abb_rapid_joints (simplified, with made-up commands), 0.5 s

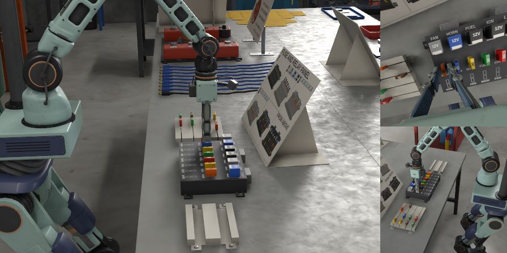R joints -10 33 2 110 -2 38 14, 482 97 874, -1 0 -100, 0 -100 0, 23. Torso joints 352. Base. Camera 387 -1618 1558, 2 93 -36, 100 -4 -3
MoveAbsJ [-10.2,32.8,2.3,109.5,-1.9,38.2,14.0], v10, fine, tool0;
g_MoveTo 22.9;
Set_torso [351.6];
Set_base [0.0,0.0,0.0];

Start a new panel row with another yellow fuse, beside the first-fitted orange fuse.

MoveAbsJ [-10.0,29.8,6.4,107.4,-4.6,43.5,4.2], v100, fine, tool0;
